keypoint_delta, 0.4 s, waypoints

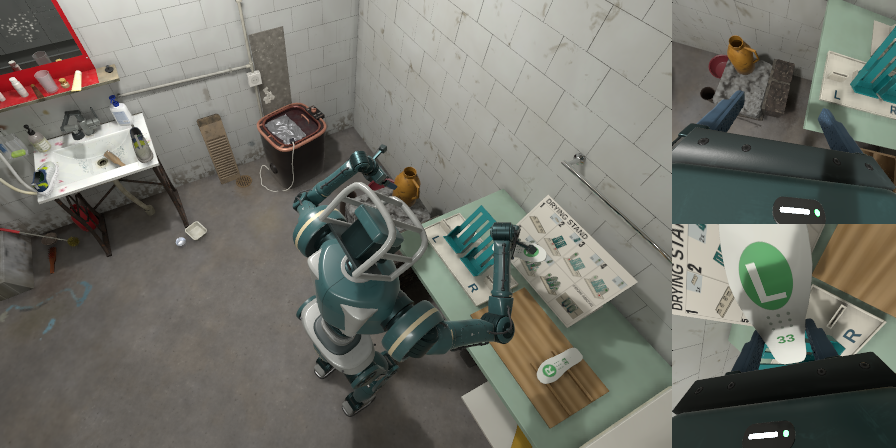R 639 1225 724, 52 83 20, -34 41 -85, 57. L 202 1204 1044, 56 77 31, 48 0 -88, 104. Base. Camera 2292, 0 83 56, 100 0 0

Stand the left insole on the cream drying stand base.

R449469579487492518562458519 L500499501499501500499500500 B500500500
